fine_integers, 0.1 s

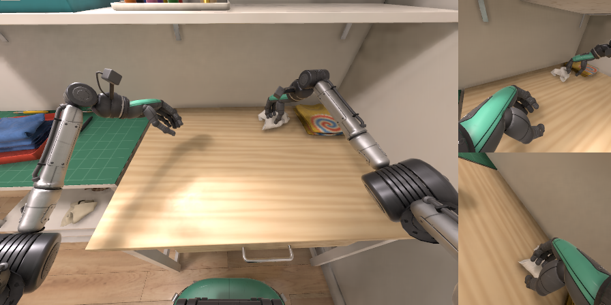R 711 -182 87, 1 -1 -100, 89 45 1, 30, tips 15 25 124, 21 70 125, 4 70 125, -13 70 121, -27 72 109. L 564 174 154, -13 -63 -77, -98 21 -1, 32, tips 15 -23 125, 21 -70 126, 4 -70 125, -13 -71 122, -27 -73 110. Base. Head 0 36. Camera 169 0 457, 68 0 -73, 0 -100 0
71055,-18188,8738,16444,26582,37,3001,1533,2489,12418,2081,6983,12542,423,6998,12544,-1289,7043,12145,-2726,7247,10927,56392,17418,15410,15908,-19809,5869,3210,1480,-2308,12455,2084,-7018,12571,397,-7017,12544,-1279,-7064,12195,-2749,-7260,10950,0,0,0,9,6281

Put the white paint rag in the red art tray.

71900,-16965,7828,14305,27801,59,2737,1483,2722,12359,2083,6815,12495,423,6791,12492,-1290,6772,12145,-2759,6975,10927,56398,17433,15405,15905,-19806,5870,3228,1470,-2321,12455,2087,-7012,12573,399,-7068,12543,-1279,-7117,12194,-2739,-7318,10950,-1,2,-3,9,6274
